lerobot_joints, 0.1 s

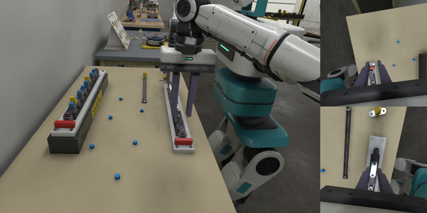R joints 119 44 -113 132 -76 75 -8, 322 -158 81, 0 0 -100, -100 1 0, 29. L joints 124 73 -101 118 -71 105 -44, 354 340 187, 0 0 -100, 100 0 0, 29. Torso joints 339. Base. Camera 454 874 479, -7 -88 -46, -100 5 5
{"right_j1.pos": 119.1, "right_j2.pos": 44.1, "right_j3.pos": -113.2, "right_j4.pos": 131.7, "right_j5.pos": -75.6, "right_j6.pos": 75.1, "right_j7.pos": -8.3, "right_grip.pos": 23, "left_j1.pos": 124.4, "left_j2.pos": 73.5, "left_j3.pos": -100.7, "left_j4.pos": 117.7, "left_j5.pos": -70.9, "left_j6.pos": 105.3, "left_j7.pos": -44.4, "left_grip.pos": 23, "t1.pos": 339.5, "forward.pos": 0.0, "left.pos": 0.0, "turn_left.pos": 0.0}

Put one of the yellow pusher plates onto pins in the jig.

{"right_j1.pos": 122.2, "right_j2.pos": 51.9, "right_j3.pos": -114.3, "right_j4.pos": 132.3, "right_j5.pos": -74.2, "right_j6.pos": 78.8, "right_j7.pos": -18.4, "right_grip.pos": 54, "left_j1.pos": 124.4, "left_j2.pos": 73.4, "left_j3.pos": -100.7, "left_j4.pos": 117.7, "left_j5.pos": -70.9, "left_j6.pos": 105.3, "left_j7.pos": -44.3, "left_grip.pos": 23, "t1.pos": 339.2, "forward.pos": 0.0, "left.pos": 0.0, "turn_left.pos": 0.0}
